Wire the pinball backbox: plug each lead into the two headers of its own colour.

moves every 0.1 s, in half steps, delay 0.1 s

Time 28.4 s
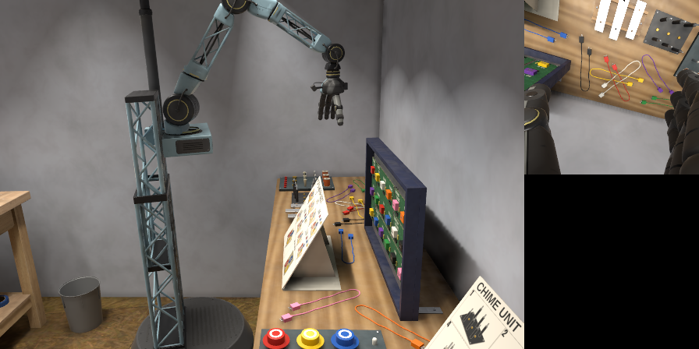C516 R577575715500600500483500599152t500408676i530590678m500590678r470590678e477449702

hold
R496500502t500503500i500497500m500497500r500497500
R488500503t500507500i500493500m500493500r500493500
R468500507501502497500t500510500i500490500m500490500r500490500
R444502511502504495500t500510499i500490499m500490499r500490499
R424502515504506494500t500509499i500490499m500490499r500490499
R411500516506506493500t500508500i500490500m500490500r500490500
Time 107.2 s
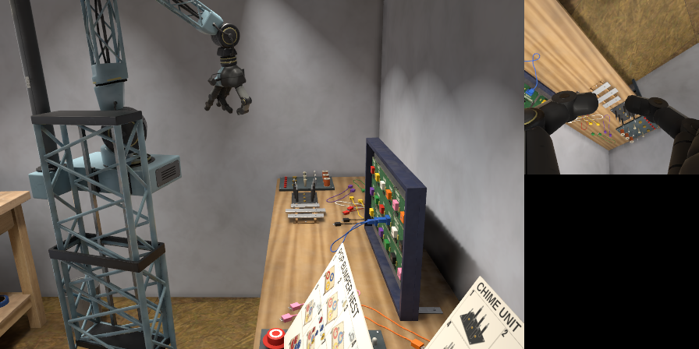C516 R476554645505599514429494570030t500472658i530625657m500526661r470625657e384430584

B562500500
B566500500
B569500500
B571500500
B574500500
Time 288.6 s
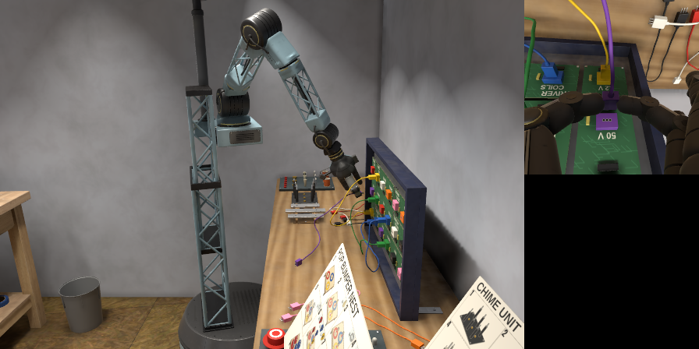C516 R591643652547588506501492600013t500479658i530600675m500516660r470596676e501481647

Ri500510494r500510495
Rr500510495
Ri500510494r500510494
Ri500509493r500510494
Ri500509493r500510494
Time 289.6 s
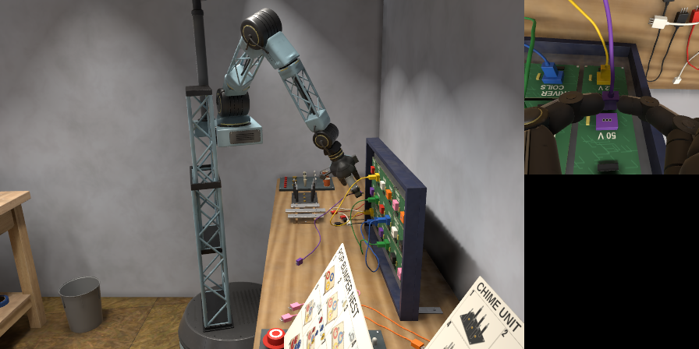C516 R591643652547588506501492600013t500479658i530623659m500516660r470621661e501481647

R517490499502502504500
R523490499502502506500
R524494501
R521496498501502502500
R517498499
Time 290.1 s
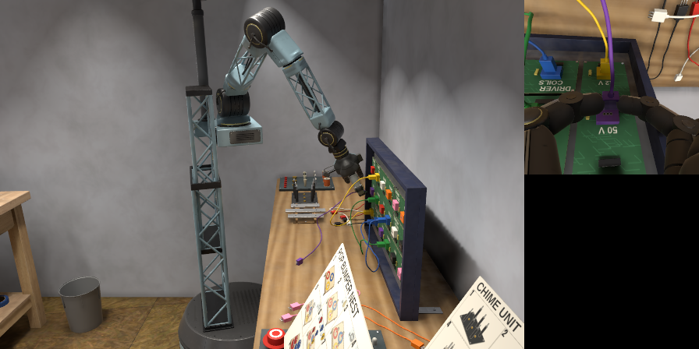C516 R596641651544589507503491600013t500479658i530623658m500516660r470621660e505480649

R513500501
R511500500
R510500498
R511500500
R513500499
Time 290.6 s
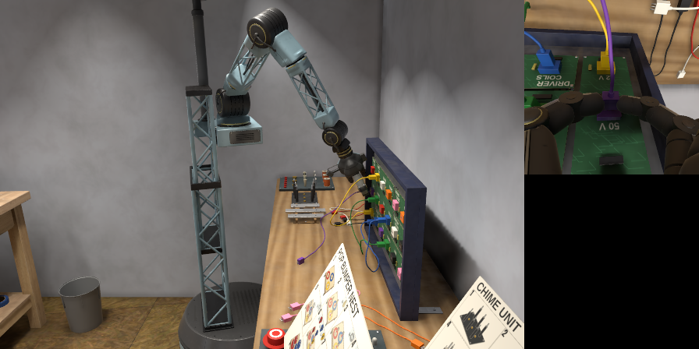C516 R598641651544589507504491599013t500479658i530623658m500516660r470621660e507481650

R513502499i500503497r500503497
R513502499
Rr500503497
Rm500490495r500503497
hold
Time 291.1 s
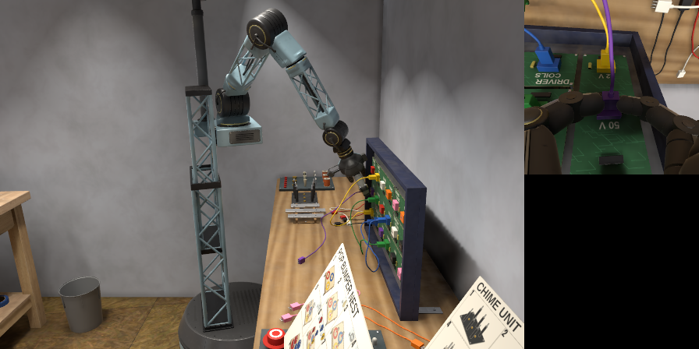C516 R599641651545589507502491600013t500479658i530626655m500516659r470623659e507481649

hold
hold
hold
hold
Rt500501500i500499502m500499500r500502498
Rt500509496i500496504m500486493r500499500
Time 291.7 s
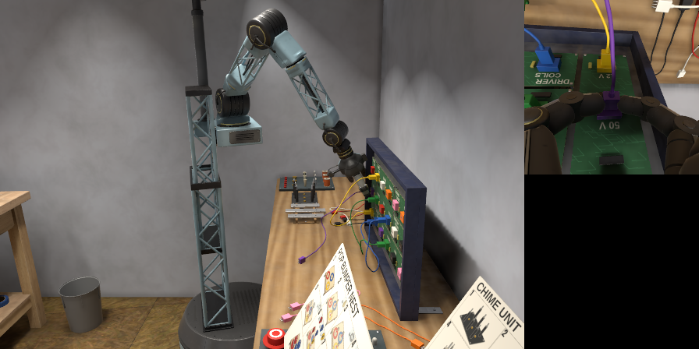C516 R599641651545589507502491600014t500480657i530626655m500517660r470623658e507481649

Rt500517490i500493506m500473483r500496503
Rt500524485i500490508m500464474r500492506
Ri500491507m500466475r500490508
Ri500494504r500489508
Ri500497502r500490508
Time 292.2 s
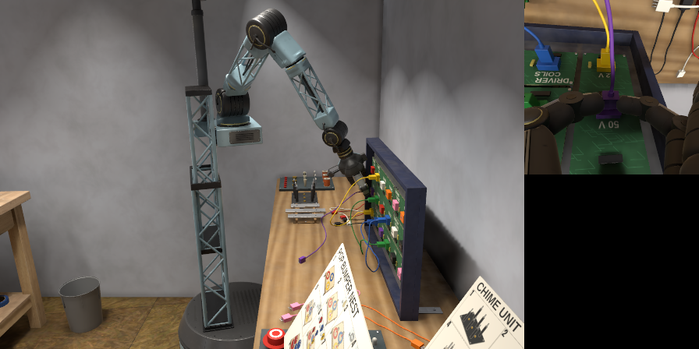C516 R599641651546589507502491600013t500479658i530609669m500515659r470619662e506481649

Rt500525484r500490507
Ri500502499r500490507
hold
Ri500508494r500507494
Ri500510493r500512490
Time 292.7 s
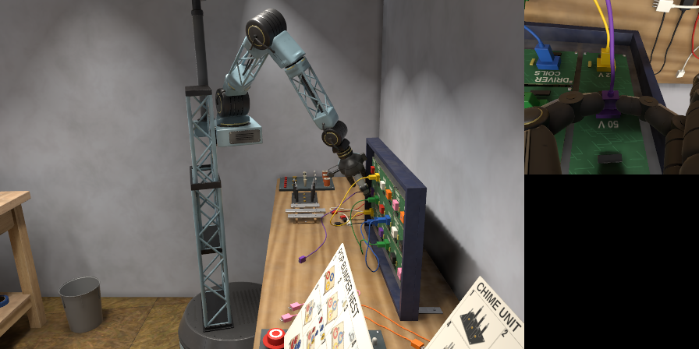C516 R599641651546588507501492600013t500479658i530608670m500515660r470617663e506482648

Ri500512491r500514487
Ri500514488r500513487
Rr500503497
Rr500495505
Rt500524484i500506494r500492508
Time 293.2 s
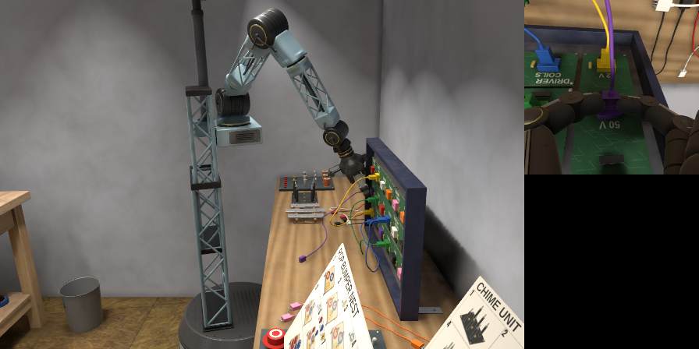C516 R599641651545589507504491600013t500480658i530621660m500516660r470630652e508481650

hold
Rr500492507
Rr500491508
hold
Rr500492507
Rr500492507
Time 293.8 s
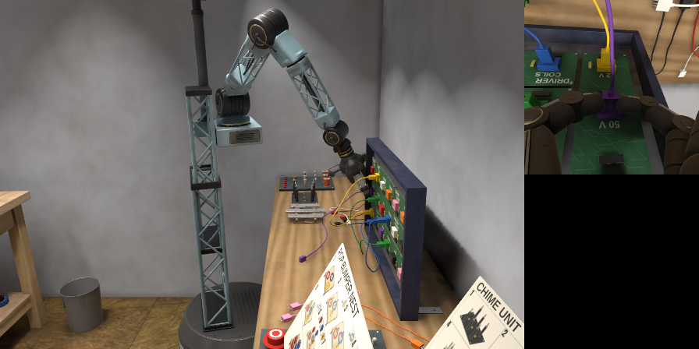C516 R599641651545589507503491600013t500480658i530622660m500516660r470623659e507481649

Rr500491508
hold
R508502499502502504500
R512504497502498504500
R514504496502496504500
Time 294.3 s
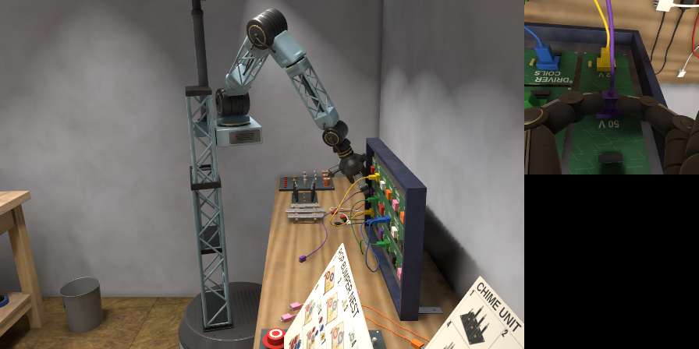C516 R599641651545589507501491600013t500480659i530622660m500515660r470621661e506482649

R518506497
R521506498502500504500
R523506499
R523506499r500506495
R523506499r500508493
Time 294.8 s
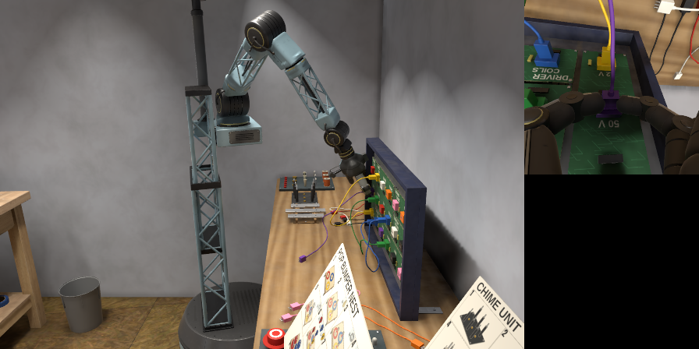C516 R600641650545589509497491600013t500480658i530622660m500516659r470619662e505483647

Rr500508492
Rr500504496
Rr500497502
R519504499t500516490i500504497m500476485r500498502
R508502499501502502500t500504498i500501499m500493497r500500501
R502500499t500499500i500499500m500499500r500501499
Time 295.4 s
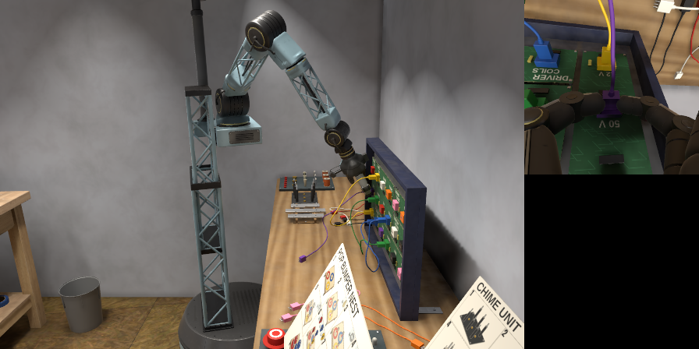C516 R600641650545589509498491600013t500480658i530623658m500516659r470624657e505483647

R500500500501500502500i500499501m500500501r500501499
R498498501t500499500m500501500r500501500
R496496500t500499500
R485492500t500497500i500499501m500503500r500501500
R466484501t500492500i500501500m500508500r500500499
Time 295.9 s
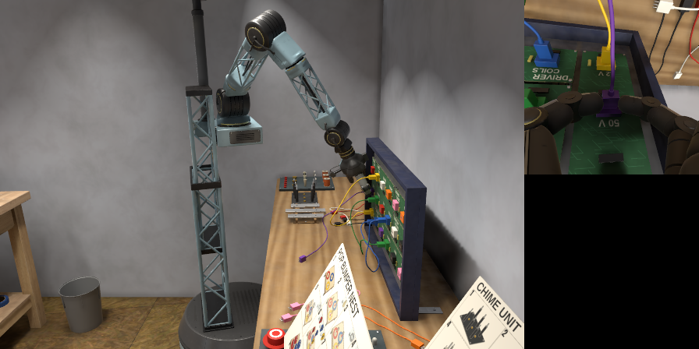C516 R600640650544589509498491600017t500478658i530623659m500518660r470625657e504482647

R444476502t500494499i500501499r500500499
R424476504t500496500i500502498m500505500r500501500
R407480507i500505496
R395488508t500501500
R388494506500504500500t500501500i500503497
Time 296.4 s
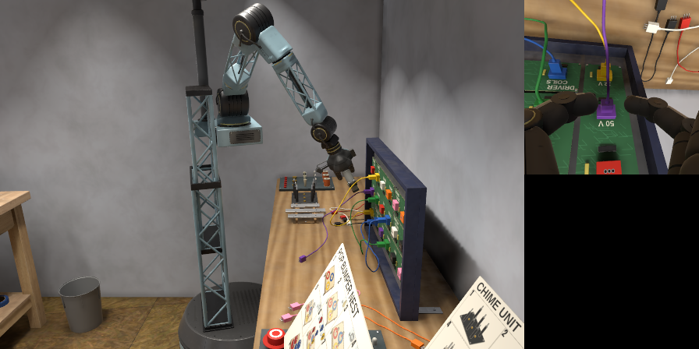C516 R582635651544589509498491600030t500472658i530623659m500525660r470625656e488475648

R389500499500514500500
R394506490500528500500
R403512476500544500500e459482511
R407516465499556498500e473486509
R408520456497564499500e486490508
